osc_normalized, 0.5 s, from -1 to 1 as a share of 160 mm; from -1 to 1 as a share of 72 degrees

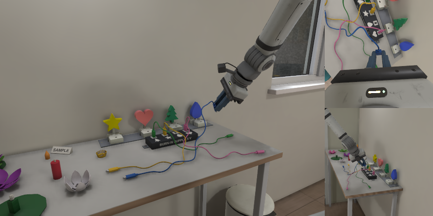R 603 17 155, 54 28 -79, 84 -18 51, 16. Camera -40 432 339, 93 -28 -25, -29 -96 -2

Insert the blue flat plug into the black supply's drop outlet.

[0.458, 0.587, -0.104, 0.253, 0.258, 0.269, 1.00]
